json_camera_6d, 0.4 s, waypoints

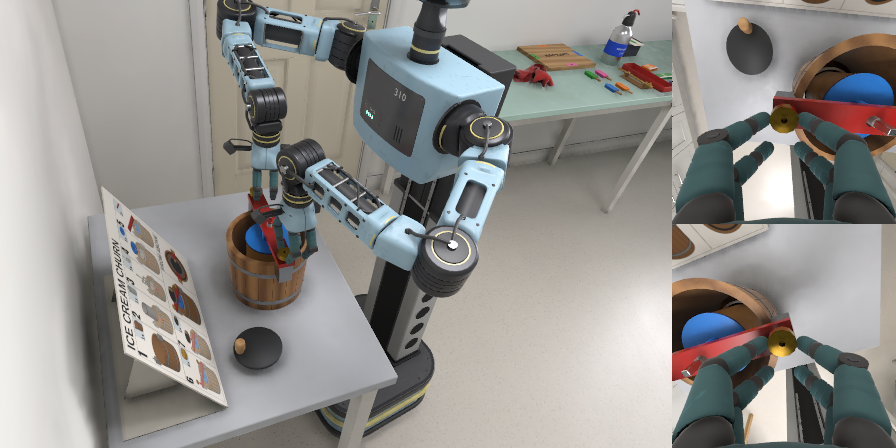R -166 -81 1183, -11 74 66, -10 -67 73, 27, tips 18 -23 131, 19 20 131, -19 19 131, -19 -19 131. L -88 52 1046, -12 74 66, -45 -63 63, 27, tips 19 21 131, 19 -22 131, -19 -19 131, -19 19 131. Base. Camera 952, 12 -74 -66
{"right": {"position": [-0.166, -0.081, 1.183], "rotation": [-0.988, -0.014, -0.153, -0.104, -0.671, 0.735], "gripper": 0.027, "thumb": [0.018, -0.023, 0.131], "index": [0.019, 0.020, 0.131], "middle": [-0.019, 0.019, 0.131], "ring": [-0.019, -0.019, 0.131]}, "left": {"position": [-0.088, 0.052, 1.046], "rotation": [-0.885, 0.223, -0.409, -0.451, -0.630, 0.632], "gripper": 0.027, "thumb": [0.019, 0.021, 0.131], "index": [0.019, -0.022, 0.131], "middle": [-0.019, -0.019, 0.131], "ring": [-0.019, 0.019, 0.131]}, "base": [0.000, 0.000, 0.000]}

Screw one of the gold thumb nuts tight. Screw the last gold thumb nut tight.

{"right": {"position": [-0.168, -0.076, 1.176], "rotation": [-0.912, -0.341, 0.227, 0.394, -0.578, 0.714], "gripper": 0.010, "thumb": [0.018, -0.012, 0.128], "index": [0.019, 0.009, 0.126], "middle": [-0.019, 0.009, 0.127], "ring": [-0.019, -0.009, 0.127]}, "left": {"position": [-0.087, 0.058, 1.039], "rotation": [-0.992, -0.116, -0.047, 0.041, -0.659, 0.751], "gripper": 0.009, "thumb": [0.019, 0.010, 0.127], "index": [0.019, -0.007, 0.125], "middle": [-0.019, -0.004, 0.126], "ring": [-0.019, 0.004, 0.125]}, "base": [0.000, 0.000, 0.000]}
